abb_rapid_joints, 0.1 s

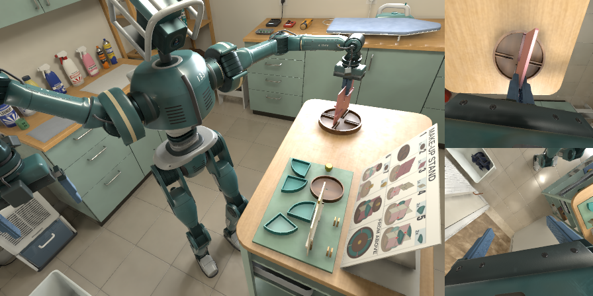R joints 13 134 -8 98 133 -92 1, 321 -467 1273, 0 0 -100, 0 100 0, 110. L joints 118 100 -114 81 -95 93 -97, 301 652 1032, 0 0 -100, -98 -20 0, 4. Torso joints 473. Base. Camera 822 -325 1667, -65 39 -65, 61 78 -14
T_ROB_R: MoveAbsJ [13.1,133.7,-7.9,98.3,133.2,-91.6,0.6], vmax, fine, tool0;
T_ROB_R: g_MoveTo 110.0;
T_ROB_L: MoveAbsJ [118.4,99.8,-113.7,80.6,-95.4,93.4,-96.9], vmax, fine, tool0;
T_ROB_L: g_MoveTo 3.8;
Set_torso [473.2];
Set_base [0.0,0.0,0.0];

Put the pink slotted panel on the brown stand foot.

T_ROB_L: MoveAbsJ [117.4,100.1,-114.8,81.5,-95.3,91.3,-96.6], vmax, fine, tool0;
T_ROB_L: g_MoveTo 0.0;
